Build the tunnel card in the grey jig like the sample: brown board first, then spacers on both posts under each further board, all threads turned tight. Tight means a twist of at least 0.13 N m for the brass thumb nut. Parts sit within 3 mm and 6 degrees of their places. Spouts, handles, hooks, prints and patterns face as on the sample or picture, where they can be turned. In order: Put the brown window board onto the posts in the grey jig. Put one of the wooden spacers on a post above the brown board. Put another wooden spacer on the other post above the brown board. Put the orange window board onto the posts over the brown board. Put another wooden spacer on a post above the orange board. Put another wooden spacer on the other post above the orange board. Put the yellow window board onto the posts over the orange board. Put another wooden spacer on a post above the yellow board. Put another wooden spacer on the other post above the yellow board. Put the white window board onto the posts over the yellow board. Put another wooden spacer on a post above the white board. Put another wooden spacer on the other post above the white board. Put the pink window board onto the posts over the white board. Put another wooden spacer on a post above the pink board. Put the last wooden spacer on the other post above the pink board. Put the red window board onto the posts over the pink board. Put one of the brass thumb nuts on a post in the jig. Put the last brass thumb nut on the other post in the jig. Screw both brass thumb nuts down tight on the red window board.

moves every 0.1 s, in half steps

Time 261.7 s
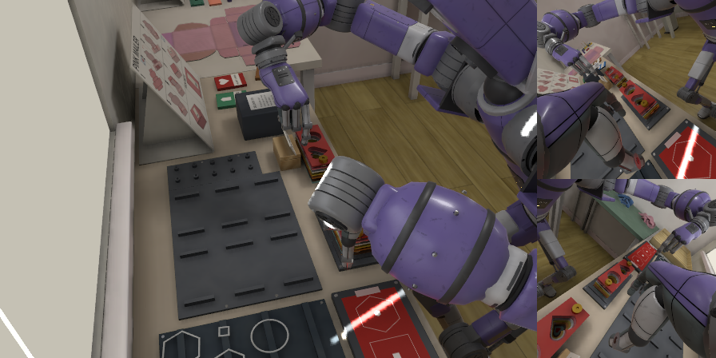C539 R506645463501600498542498409047t515504624i515589624m507543574r490540566e538612539 L522645384500600503497503400047t515496624i515411624m506456574r490460566e581616327

done
